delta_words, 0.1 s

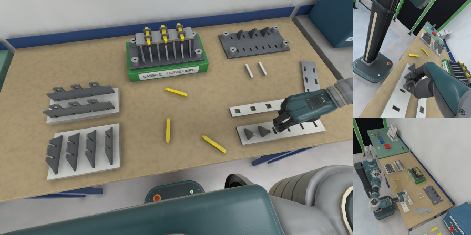R 332 471 201, -7 100 0, -98 -7 -17, 1, tips 15 39 125, 24 55 125, 6 55 125, -10 42 56, -22 41 51. Base. Head -10 64. Camera 535, 0 90 44, 100 0 0

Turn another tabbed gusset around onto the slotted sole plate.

R right 1 up 10 away 5 cw 2 close 1t502518493i498492497m500492496r499501499l501499500 B500500500 E500499
